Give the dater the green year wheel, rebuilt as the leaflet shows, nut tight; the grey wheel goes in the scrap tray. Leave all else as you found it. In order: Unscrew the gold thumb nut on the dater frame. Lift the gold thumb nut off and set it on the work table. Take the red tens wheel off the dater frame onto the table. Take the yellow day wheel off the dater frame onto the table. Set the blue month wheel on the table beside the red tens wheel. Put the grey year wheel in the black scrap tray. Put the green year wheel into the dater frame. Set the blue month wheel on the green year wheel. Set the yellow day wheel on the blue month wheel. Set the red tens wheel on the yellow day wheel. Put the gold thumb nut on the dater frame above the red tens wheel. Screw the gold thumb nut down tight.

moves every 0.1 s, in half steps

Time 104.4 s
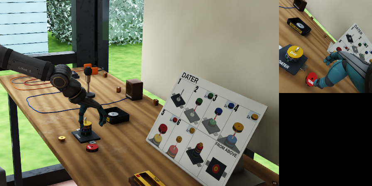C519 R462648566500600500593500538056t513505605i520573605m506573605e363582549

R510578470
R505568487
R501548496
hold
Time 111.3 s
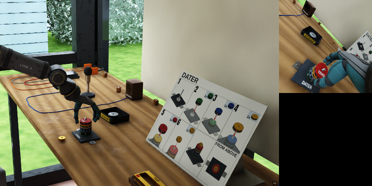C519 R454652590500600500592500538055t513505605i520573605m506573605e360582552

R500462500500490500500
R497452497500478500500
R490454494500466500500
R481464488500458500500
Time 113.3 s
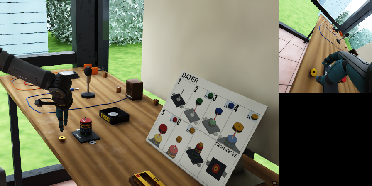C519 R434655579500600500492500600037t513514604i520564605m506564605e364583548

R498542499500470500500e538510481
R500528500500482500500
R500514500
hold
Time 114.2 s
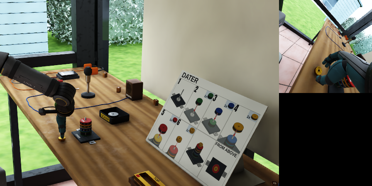C519 R433661579500600500481500598037t513514604i520564605m506564605e370584545

R499534504m500496500
R499522502t500504500i500495500m500496500
R502510501t500504500i500495500m500496500
Rt500504500i500495500m500496500
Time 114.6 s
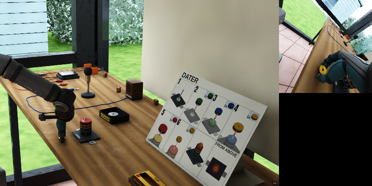C519 R433666579500600500481500598025t513520604i520557605m506558605e371585545

R502500501500498500500t500504500i500495500m500496500
Rt500499500i499500500m500496500
Rm500496501
R500500500t500499500i500501500m500496501
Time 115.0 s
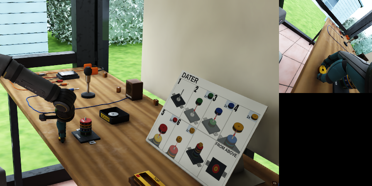C519 R433666579500600500480500598022t513520605i519556606m506554605e372585545

Rt500504500i500498500m500500499
Rt500509498i500495499m500499498
R500496500i500496499
R502476501m500498499
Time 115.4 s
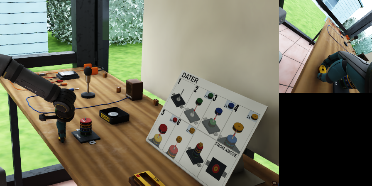C519 R433666579500600500480500598020t513522604i520555606m506554605e371585545

R502450501t501507499i499495499m499496499
R506418502t501509498
R510398506
R526386515t501510497i499493498m500495498
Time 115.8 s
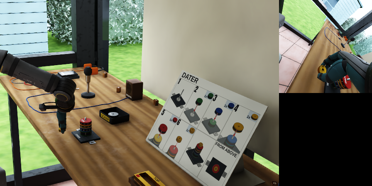C519 R434655580500600500480500598019t513522604i520555606m505553605e368584546

R544392524t501512497
R568420536t501513497i499492498m500494498
R584458544
R584494542500502500500
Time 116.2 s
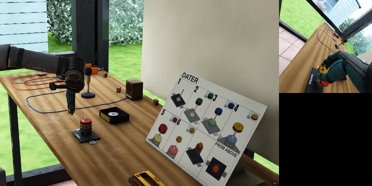C519 R443640585500600500480500598018t513523604i520554606m505553605e375586546

R571518537
R546530525i499492497
R525534514
R511526504
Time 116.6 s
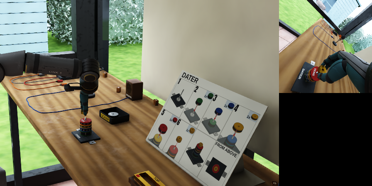C519 R453644590500600500481500598018t512522604i520554605m505552605e385592546

R504514501t501510498i500495499m500497499
hold
hold
Ri499494498m500496498
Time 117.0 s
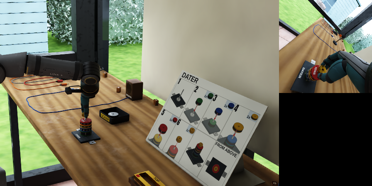C519 R453645590500600500481500598019t512522605i520554606m505553605e386592546

hold
R501502503499500502500
R503504503
R505508504
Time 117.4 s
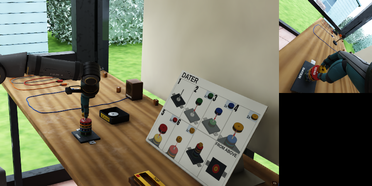C519 R454646590500600500481500598019t512522605i520554605m505553605e386592546

R503508503499500502500
R502510501
R500510500
R500512500
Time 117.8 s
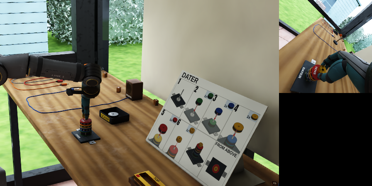C519 R454647590499600500481500598019t512522605i520554605m505553605e387593546

R500510500
hold
Rt502511497
R502502501
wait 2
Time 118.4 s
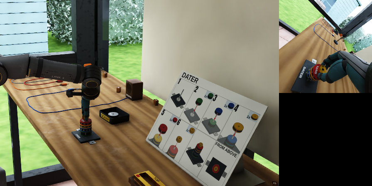C519 R454649590499600499481500598019t513522604i520554605m505553605e387593546

R502500501500546500500i499493498
R502502501498592499500t502513497m500495498
R500500500498628499500t502514496i498492498
R500502500498636499500t501512497i498493498m500496499
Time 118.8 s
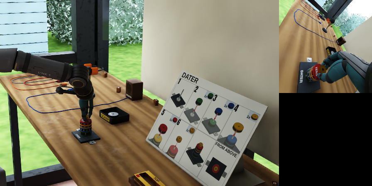C519 R454649590498600499533502595018t513522604i520554605m506552604e377587547

R500502500499632497500t502514496
R499502502499626497500i499493498m499495498
R499502502498616499500
R500502504500610500500
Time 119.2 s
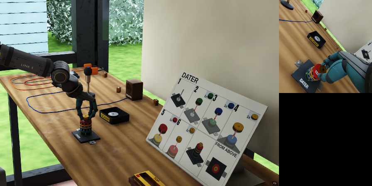C519 R454649590498600499588502547018t512522604i520554605m505552604e362582552

R500502504498606499500
R500502504499608497500
R502500505497612497500
R502500505497618497500
